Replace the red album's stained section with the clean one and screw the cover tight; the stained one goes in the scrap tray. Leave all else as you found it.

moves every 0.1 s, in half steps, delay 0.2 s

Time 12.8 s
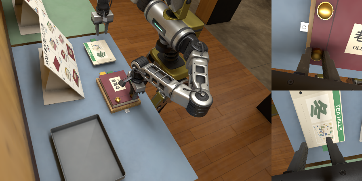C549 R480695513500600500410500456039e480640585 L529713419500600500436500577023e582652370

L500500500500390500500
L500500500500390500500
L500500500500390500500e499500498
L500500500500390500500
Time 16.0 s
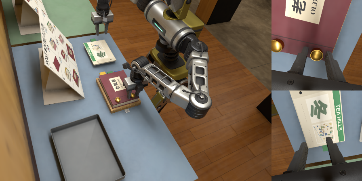C549 R480695513500600500410500456039e480640586 L529713419500600500596500528036e582655370

L500500500500610500500
L500500500500610500500
L500500500500610500500e501492497
L500500500500610500500
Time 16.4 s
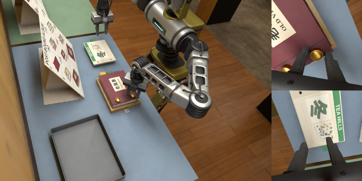C549 R480695513500600500410500456039e480640585 L529713419500600500580500440036e582654370

L500500500500610500500
L500500500500610500500
L500500500500610500500
L500500500500610500500e498496501
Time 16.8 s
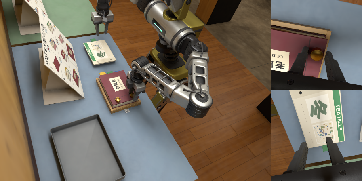C549 R480695513500600500410500456039e480641586 L529713419500600500509500400036e582654370

L500500500500610500500
L500500500500610500500
L500500500500610500500e497496499
L500500500500610500500
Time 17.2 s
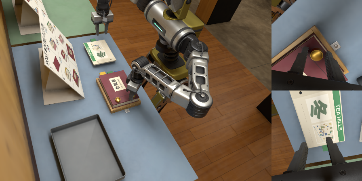C549 R480695513500600500410500456039e480640585 L529713419500600500441500419036e582653370

L500500500498612501500
L500500500498612501500
L500500500500610500500e497496499
L500500500500610500500
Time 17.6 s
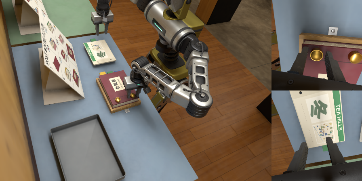C549 R480695513500600500410500456039e480640585 L529713419500600500400500490036e582653370

L500500500500610500500
L500500500500610500500
Re500502500 L500500500500610500500e500492500
L500500500500610500500
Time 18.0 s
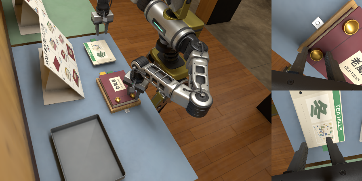C549 R480695513500600500410500456039e480640586 L529713419500600500425500567036e582653370

L500500500500610500500
L500500500500610500500
L500500500500610500500
L500500500500602500500e500494500
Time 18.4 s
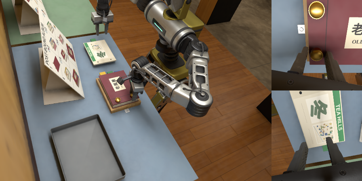C549 R480695513500600500410500456039e480641586 L529713419500600500499500600036e582652370

L500500500500564500500
L500500500500524500500
L500500500
hold
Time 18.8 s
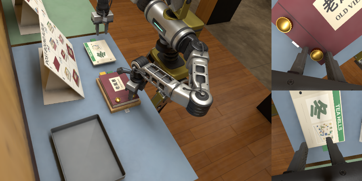C549 R480695513500600500410500456039e480640586 L529713419500600500555500583036e581651370

L500500500500498500480
hold
hold
hold
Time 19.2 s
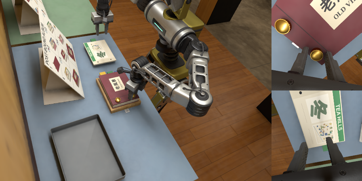C549 R480695513500600500410500456039e480640586 L529713419500600500555500583024e581651370

L500500500500492500500
L500500500500454500500
L500500500500414500500
L500500500500394500500
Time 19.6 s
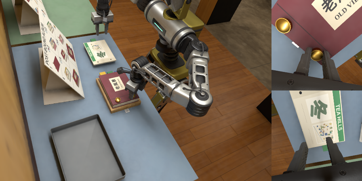C549 R480695513500600500410500456039e480640586 L529713419500600500534500594024e581651370

L500500500500390500500e502500499
L500500500500390500500
L500500500500390500500
Re501500502 L500500500500388500500e500498500
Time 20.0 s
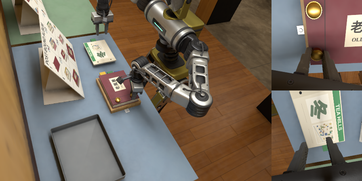C549 R480695513500600500410500456039e480640585 L529713419500600500454500589024e582652370

L500500500500390500500
L500500500500390500500
L500500500500390500500
L500500500500390500500e499500498
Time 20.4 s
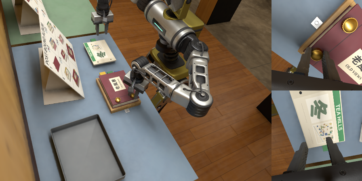C549 R480695513500600500410500456039e480640586 L529713419500600500403500526024e582652370

L500500500500390500500
L500500500500390500500
L500500500500388500500
L500500500500388500500e497498499
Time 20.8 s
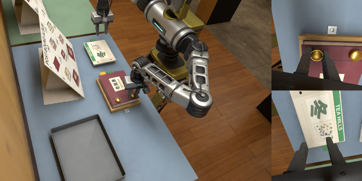C549 R480695513500600500410500456039e480640586 L529713419500600500410500456024e582653370

L500500500500390500500
L500500500500390500500
L500500500500390500500
L500500500500390500500e499496498
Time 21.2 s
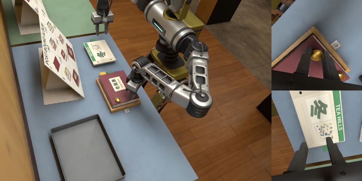C549 R480695513500600500410500456039e480640586 L529713419500600500483500401024e582653370

L500500500500390500500
L500500500500390500500
L500500500500390500500
L500500500500388500500
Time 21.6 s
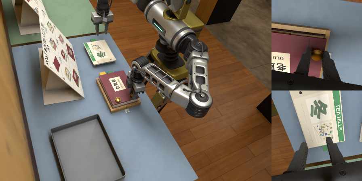C549 R480695513500600500410500456039e480640586 L529713419500600500552500415024e582653370

L500500500500388500500e498500501
L500500500500390500500
L500500500500390500500
L500500500500390500500e501496497
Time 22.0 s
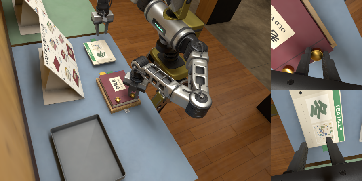C549 R480695513500600500410500456039e480640585 L529713419500600500600500492024e582654370

L500500500500398500500
L500500500500436500500
L500500500500476500500
hold
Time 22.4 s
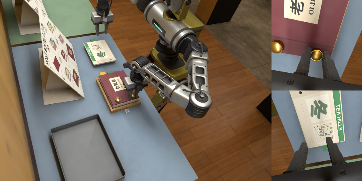C549 R480695513500600500410500456039e480641586 L529713419500600500587500549024e582654370

hold
L500500500500500500512
hold
hold
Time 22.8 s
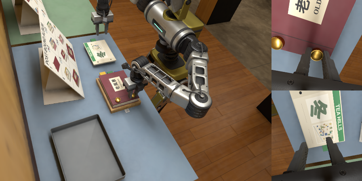C549 R480695513500600500410500456039e480641586 L529713419500600500587500550036e582654370

hold
L500500500500508500500
L500500500500548500500
L500500500500588500500
L500500500500606500500
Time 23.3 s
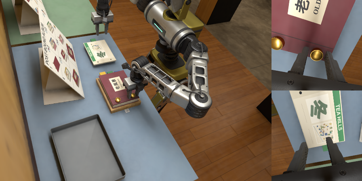C549 R480695513500600500410500456039e480641586 L529713419500600500593500536036e582654370

L500500500500610500500e502494499
L500500500500610500500
L500500500500610500500
L500502500500610500500
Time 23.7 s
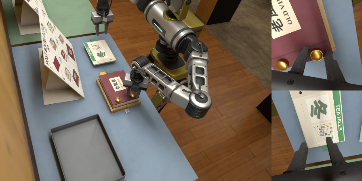C549 R480695513500600500410500456039e480640585 L529713419500600500594500467036e582653370

L500500500500610500500
L500500500500610500500e499490498
L500500500500610500500
L500500500500610500500
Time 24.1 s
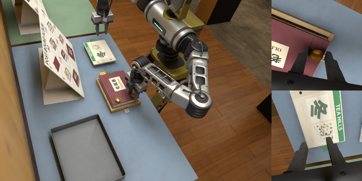C549 R480695513500600500410500456039e480640586 L529713419500600500530500404036e582653370

L502500499499610498500
L500500500500610500500
L498500501500612500500
L500500500500612500500e497496499
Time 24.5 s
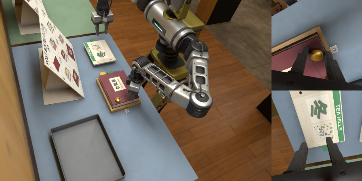C549 R480695513500600500410500456039e480640586 L529713419500600500459500409036e582653370

L500500500500610500500
L500498500500610500500
L500500500500610500500e499496498
L500500500500610500500
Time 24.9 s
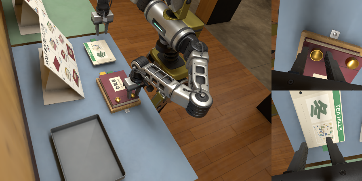C549 R480695513500600500410500456039e480640586 L529713419500600500405500470036e582653370

L500500500500610500500
L500500500500610500500
Re501500502 L500500500500610500500e500494500
L500500500500610500500
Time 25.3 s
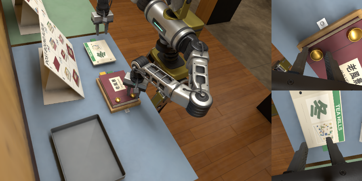C549 R480695513500600500410500456039e480640585 L529713419500600500419500559036e582653370

L500500500500610500500
L500500500500610500500
L500500500501610502500e501494502
L500500500501610502500
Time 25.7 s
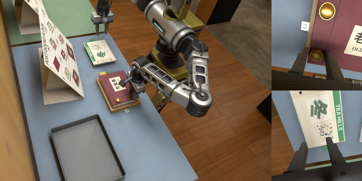C549 R480695513500600500410500456039e480640586 L529713419501600500488500599036e581652370

L500500500500604500500
L500500500500564500500
L500500500500522500500
hold
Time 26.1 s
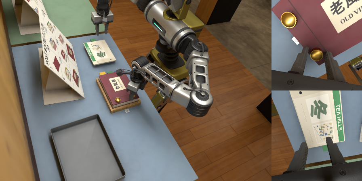C549 R480695513500600500410500456039e480640585 L529713419500600500554500584036e582651370

hold
L500500500500500500480
hold
hold
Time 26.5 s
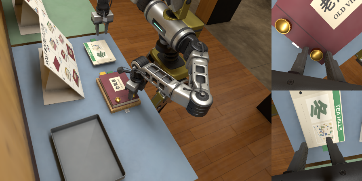C549 R480695513500600500410500456039e480640585 L529713419500600500556500583024e582651370

hold
L500500500500492500500
L500500500500454500500
L500500500500412500500
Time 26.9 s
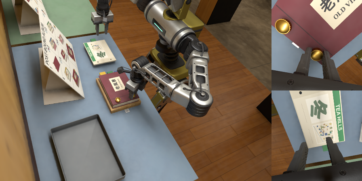C549 R480695513500600500410500456039e480640585 L529713419500600500554500584024e582651370

L500500500500394500500e502496499
L500500500500390500500
L500500500500390500500
L500500500500390500500
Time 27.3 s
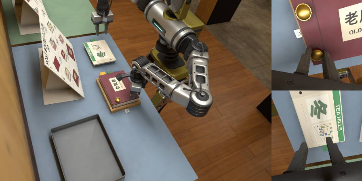C549 R480695513500600500410500456039e480640585 L529713419500600500484500599024e582651370

L500500500500390500500
L500500500500390500500e501498502
L500500500500390500500
L500500500500390500500
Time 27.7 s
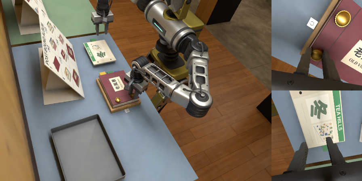C549 R480695513500600500410500456039e480640586 L529713419500600500411500546024e582652370

L500500500500390500500
L500500500500388500500e500498500
Re498506501 L500500500500388500500
L500500500500390500500
